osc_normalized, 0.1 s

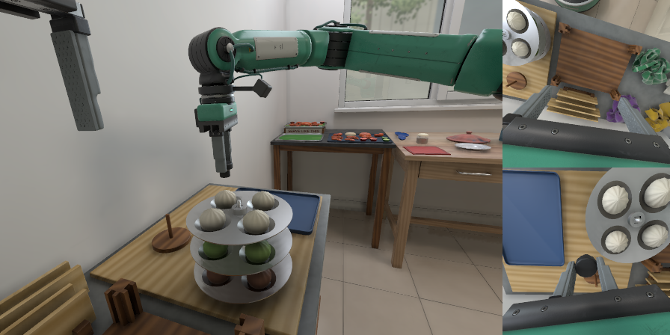R 636 -129 1026, 0 0 -100, -11 99 0, 34. L 639 205 1151, 0 0 -100, 0 100 0, 110. Base. Camera 449 302 1164, 27 -91 -31, -96 -27 -5

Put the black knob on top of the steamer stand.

[-0.075, 0.112, 0.035, 0.004, 0.003, 0.103, 0.56, 0.000, 0.000, 0.000, 0.000, 0.000, 0.000, -1.00, 0.000, 0.000, 0.000]
